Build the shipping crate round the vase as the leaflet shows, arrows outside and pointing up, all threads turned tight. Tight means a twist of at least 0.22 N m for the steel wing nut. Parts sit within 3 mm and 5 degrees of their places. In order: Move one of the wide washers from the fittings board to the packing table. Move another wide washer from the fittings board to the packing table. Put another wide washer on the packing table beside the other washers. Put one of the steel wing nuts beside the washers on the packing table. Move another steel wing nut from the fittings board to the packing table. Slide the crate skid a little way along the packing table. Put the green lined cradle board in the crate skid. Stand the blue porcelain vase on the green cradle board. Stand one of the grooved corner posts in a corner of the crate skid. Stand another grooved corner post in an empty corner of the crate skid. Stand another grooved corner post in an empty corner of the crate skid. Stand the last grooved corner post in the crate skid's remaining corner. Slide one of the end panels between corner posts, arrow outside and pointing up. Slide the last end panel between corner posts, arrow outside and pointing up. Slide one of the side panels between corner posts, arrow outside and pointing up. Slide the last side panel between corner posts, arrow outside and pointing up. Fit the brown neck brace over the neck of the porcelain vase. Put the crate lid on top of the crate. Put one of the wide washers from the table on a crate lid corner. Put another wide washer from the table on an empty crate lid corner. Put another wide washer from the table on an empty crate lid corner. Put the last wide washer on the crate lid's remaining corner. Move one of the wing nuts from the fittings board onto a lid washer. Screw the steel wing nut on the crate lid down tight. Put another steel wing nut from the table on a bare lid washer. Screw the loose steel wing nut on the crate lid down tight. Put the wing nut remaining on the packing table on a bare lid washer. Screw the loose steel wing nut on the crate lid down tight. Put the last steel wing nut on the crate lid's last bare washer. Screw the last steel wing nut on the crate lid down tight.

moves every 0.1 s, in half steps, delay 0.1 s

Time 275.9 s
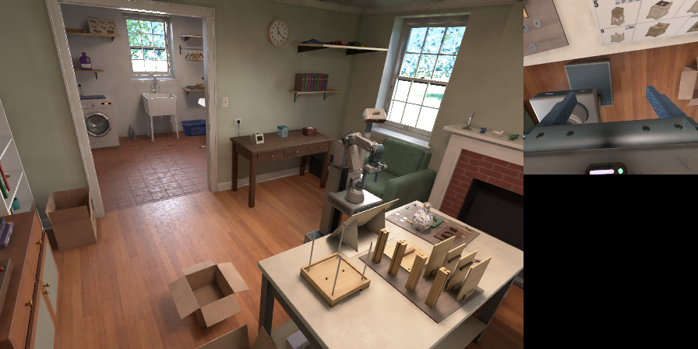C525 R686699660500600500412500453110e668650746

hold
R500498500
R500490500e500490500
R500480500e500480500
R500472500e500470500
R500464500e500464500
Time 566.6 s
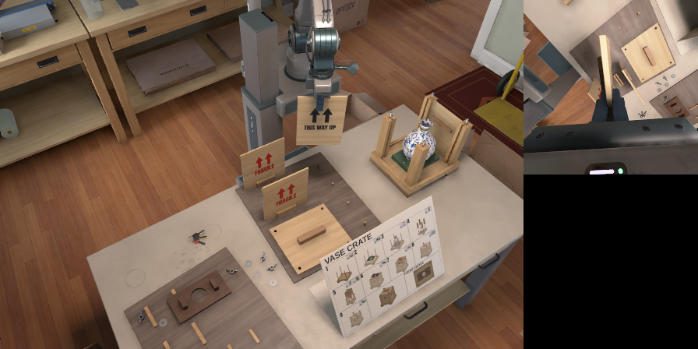C550 R542730505500600500489500401006e538659593

R604498529500544498500
R606498529500544500500
R608500528500546500500
R608500528500546500500
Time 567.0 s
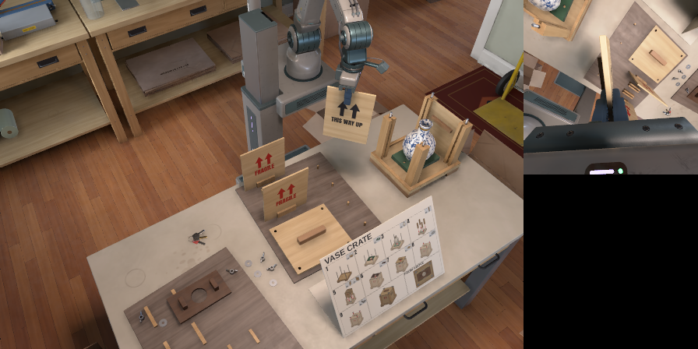C550 R562730510500600500461500408006e542659596

R607500531500546498500
R609500530500546498500
R609498530500546498500
R602498528500542500500
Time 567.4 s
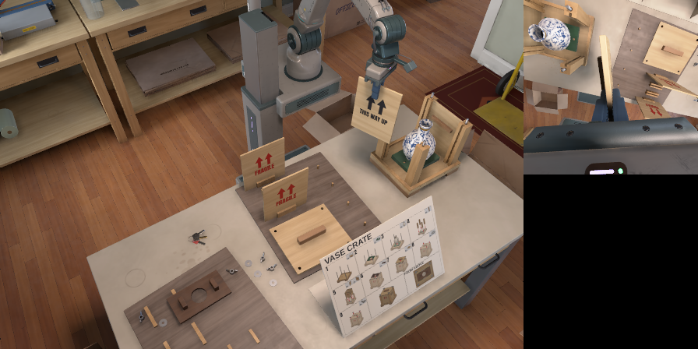C550 R585730516500600500433500426006e549660597

R593500526500538500500
R569500520500530500500
R545500513500520498500
R520498505500510498500
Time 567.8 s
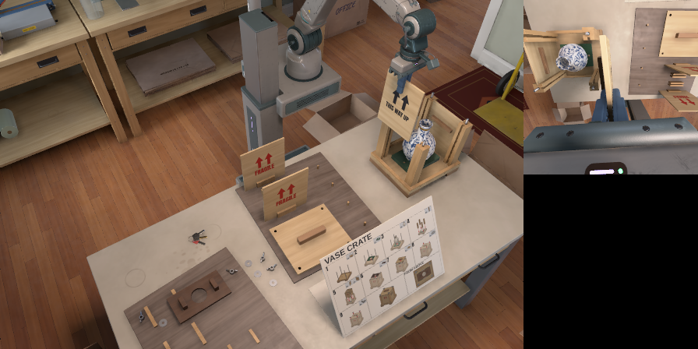C550 R605730522499600500414499448006e558662596

hold
hold
R507500504
R519500512
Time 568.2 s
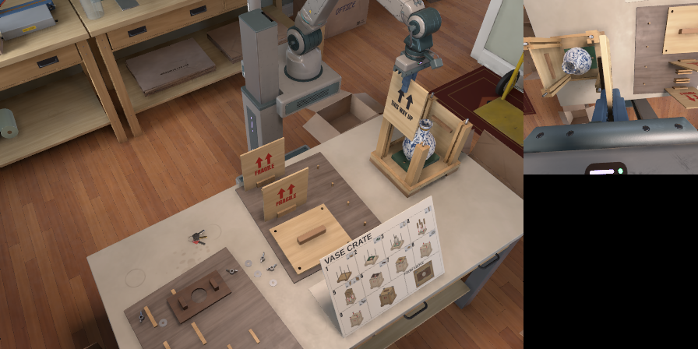C550 R607730522500600500413500451006e559663596

R538502519500498500500
R548506525
R540516521
R526526514
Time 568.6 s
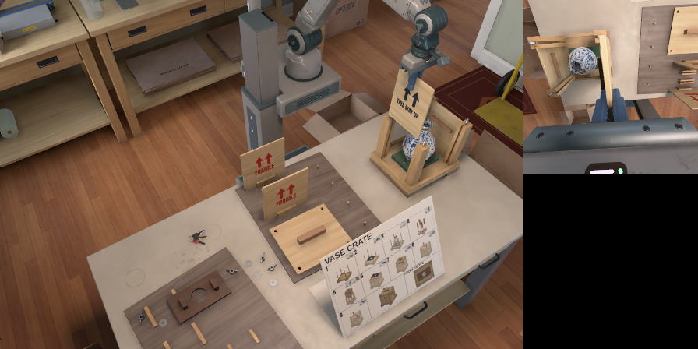C550 R613731526500600500413500450006e561663597

R512530507
R505528503e499502494
R500520502
R498512500
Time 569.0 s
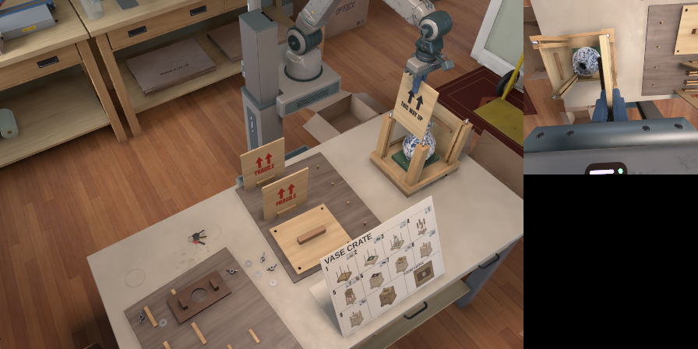C550 R617737528500600500413500450006e563664596

hold
hold
hold
R500500498
R500502498
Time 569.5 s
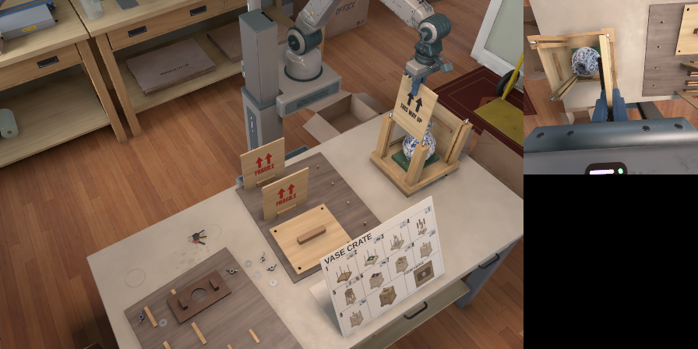C550 R617738528500600500413500450006e563664596

R498506499
R498510500
R500510500
R500508500
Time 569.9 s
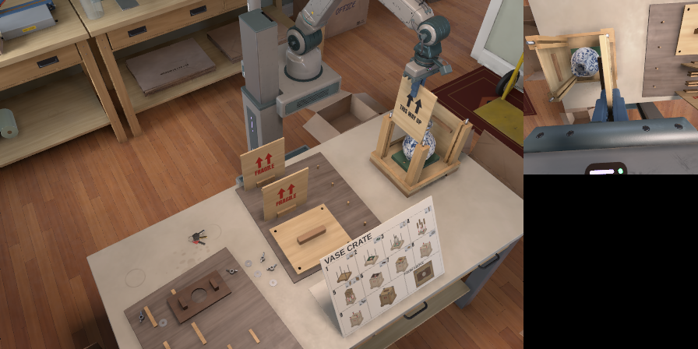C550 R617740527500600500413500450006e563664596

hold
hold
hold
R500510502
R500526500
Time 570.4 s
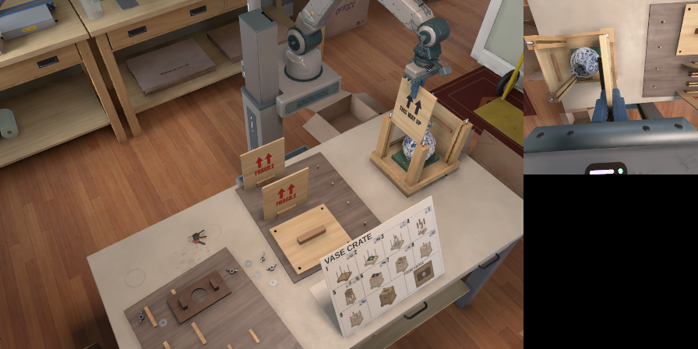C550 R617741527500600500413500450006e563664595

R498548500
R498568500
R498582500502500500500
R498588500
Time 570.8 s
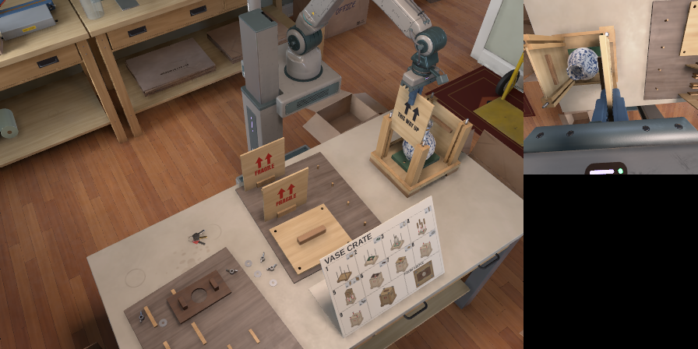C550 R617750527500600500413500450006e564665594

R498594499
R500596500
R500598500
R500596500
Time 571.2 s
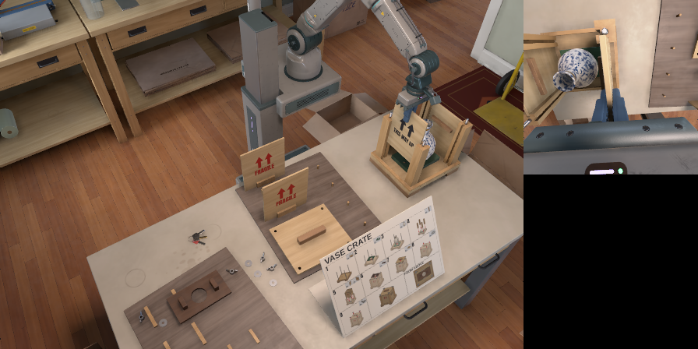C550 R616770527500600501413501450006e569670589

R498584500
R498568500e512524474
R500544500
R500522500
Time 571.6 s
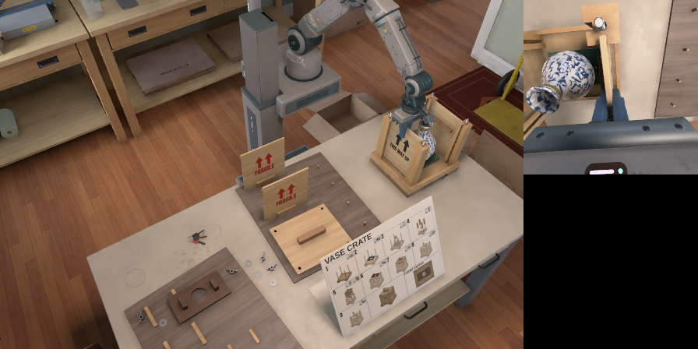C550 R616790528500600501413501450006e573677582

hold
R500500500500498500500
R500498500
hold
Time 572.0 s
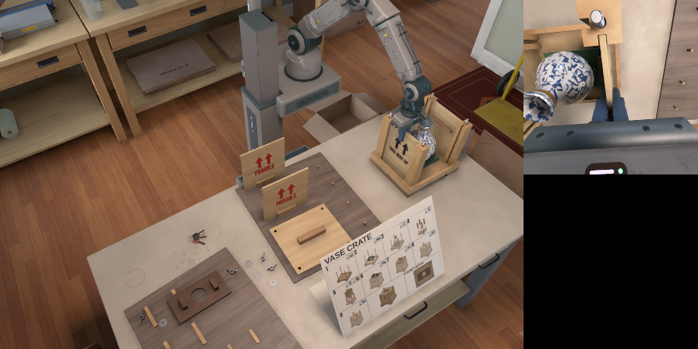C550 R616791528500600501413501450006e574677582

hold
R498500500
R499502502
R499504502
R500506500500500500520
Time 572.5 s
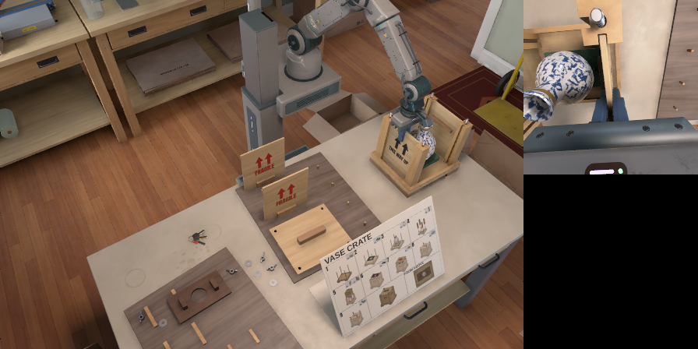C550 R616792528500600501414501450006e574677582

hold
R500504500
hold
hold
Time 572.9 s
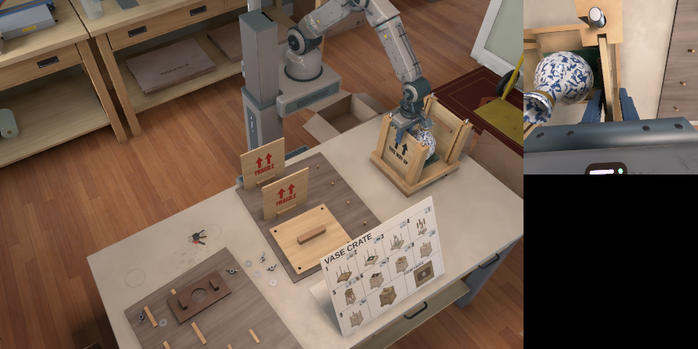C550 R616792528500600501414501450026e574677582

R500488500
R500474500
R500450500
R496430501500502500500
